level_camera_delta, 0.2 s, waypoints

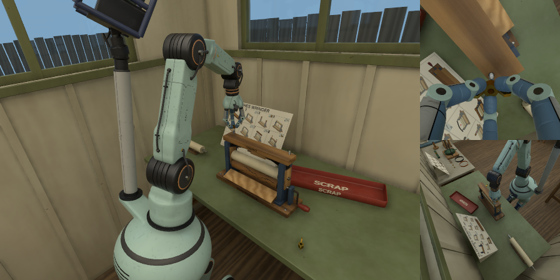R 76 450 1030, 1 100 1, -90 0 44, 14, tips 0 -14 146, 14 7 146, -13 8 146. Base. Camera 740, -4 45 89, 100 8 0

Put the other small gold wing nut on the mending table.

R492502511500513500486t500506497i489499496m510495495 B500500500
